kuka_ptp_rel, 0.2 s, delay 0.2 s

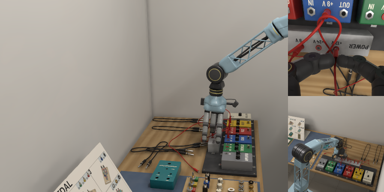R joints 14 14 8 114 -4 48 -103, 631 -73 93, 8 -2 -100, -16 99 -3, 2, tips 0 -14 159, 30 94 176, 0 11 160, -30 95 176. Torso joints 319. Base. Camera 241 1500 722, 41 -87 -27, -91 -41 -5

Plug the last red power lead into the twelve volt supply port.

PTP_REL {A1 -0.02, A2 0.24, A3 -0.01, A4 0.13, A5 -0.06, A6 -0.37, A7 0.06}
GRIP(0.0)
SET_middle({middle_x 0.0, middle_y -0.5, middle_z -1.0})
